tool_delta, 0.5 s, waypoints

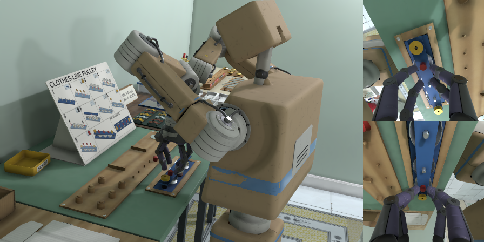R 30 570 1274, -13 91 -40, 95 0 -31, 13, tips 0 -15 146, 0 14 147. L 19 583 1245, 0 100 0, -84 0 55, 26, tips 0 22 146, 0 -21 146. Base. Camera 635, 3 32 95, 100 -9 0

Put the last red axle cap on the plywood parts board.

R508500515500500500487t500508500i500490500 L500500509500500500501t500500500i500500501 B500500500
